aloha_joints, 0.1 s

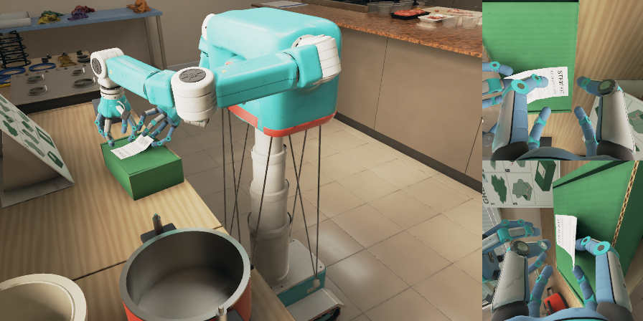R joints 19 5 -52 129 -30 -96 -92, 404 -48 119, 87 8 -49, -41 68 -61, 50, tips 0 -32 123, 32 0 123, 0 32 123, -32 0 123. L joints 85 15 -64 71 79 -89 -59, 488 -43 142, 7 -12 -99, 64 76 -5, 60, tips 0 37 124, 37 0 123, 0 -37 123, -36 0 124. Torso joints 480. Base. Camera 650 982 607, -41 -76 -50, -87 50 -4
[1.482, 0.256, -1.109, 1.246, 1.385, -1.557, -1.028, 0.48, 0.000, 0.037, 0.124, 0.037, 0.000, 0.123, 0.000, -0.037, 0.123, -0.036, 0.000, 0.124, 0.336, 0.087, -0.913, 2.260, -0.525, -1.671, -1.603, 0.40, 0.000, -0.032, 0.123, 0.032, 0.000, 0.123, 0.000, 0.032, 0.123, -0.032, 0.000, 0.123, 0.480, 0.000, 0.000, 0.000]

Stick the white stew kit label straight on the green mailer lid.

[1.478, 0.250, -1.112, 1.242, 1.380, -1.552, -1.027, 0.48, 0.000, 0.036, 0.123, 0.036, 0.000, 0.123, 0.000, -0.036, 0.123, -0.036, 0.000, 0.123, 0.344, 0.073, -0.900, 2.259, -0.506, -1.699, -1.620, 0.40, 0.000, -0.032, 0.123, 0.032, 0.000, 0.123, 0.000, 0.032, 0.123, -0.032, 0.000, 0.123, 0.480, 0.000, 0.000, 0.000]
